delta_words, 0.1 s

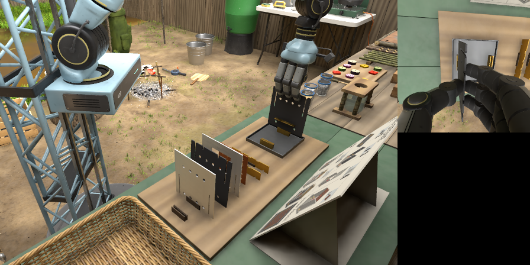R 316 424 897, -8 99 -9, -70 -12 -70, 0, tips 0 -11 175, 30 8 178, 0 9 177, -30 9 177. Camera 610, 0 55 84, 100 -1 0

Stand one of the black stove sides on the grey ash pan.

R left 1 down 5 away 1t500524487i500485493m500488494r500487494
